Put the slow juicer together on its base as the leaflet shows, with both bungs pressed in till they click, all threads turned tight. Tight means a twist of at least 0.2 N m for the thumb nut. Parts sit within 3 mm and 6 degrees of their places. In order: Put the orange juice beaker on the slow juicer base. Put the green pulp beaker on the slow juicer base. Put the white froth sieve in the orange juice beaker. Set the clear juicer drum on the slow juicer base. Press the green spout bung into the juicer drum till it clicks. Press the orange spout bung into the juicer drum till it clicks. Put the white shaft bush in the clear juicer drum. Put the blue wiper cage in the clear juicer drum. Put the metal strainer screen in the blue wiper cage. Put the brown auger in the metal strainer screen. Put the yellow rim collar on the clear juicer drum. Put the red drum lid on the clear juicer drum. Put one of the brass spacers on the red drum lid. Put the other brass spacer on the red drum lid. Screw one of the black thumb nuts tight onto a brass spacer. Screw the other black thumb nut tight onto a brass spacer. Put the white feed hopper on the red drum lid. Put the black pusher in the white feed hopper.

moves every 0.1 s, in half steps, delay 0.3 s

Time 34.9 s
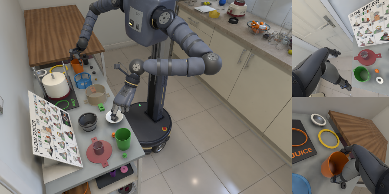C544 R367713569500600500413500550080t515499625i524594626m506594625r490540561l479539555e406630627 L478665398500600500554500584096t515512623i524395624m506394625r490460566l479461560e573609418

R454464461500464500500
R456466462500464500500
R459470463500464500500r500501499l500501499
R459474463498466501500
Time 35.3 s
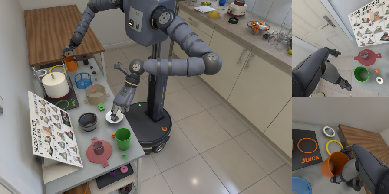C544 R357704560500600500403500526080t515499625i524594626m506594625r490541557l479540552e404627626 L478665398500600500554500584096t515512623i524395624m506394625r490460566l479461560e573609418

R460480460498466501500
R456486457501464502500r499501499l500501499e483496481
R457496453500464500500e483504475
R458510450498464501500
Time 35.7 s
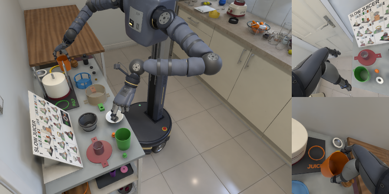C544 R348698552500600500400500500080t515499625i524594626m506594625r490542556l478541551e401625624 L478665398500600500554500584096t515512623i524395624m506394625r490460566l479461560e573609418

R462522451498466501500
R465534452500468500500
R469544457500470500500
R479544470501476502500
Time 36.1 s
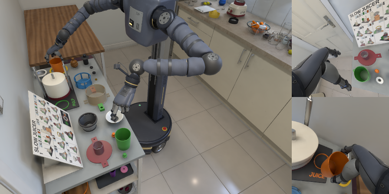C544 R339700541500600500404500473080t515499625i524594626m506594625r490542556l478542551e398628617 L478665398500600500554500584096t515512623i524395624m506394625r490460566l479461560e573609418

R489534485499486503500
R498518494498494501500
R502506499500498500500
R501500502
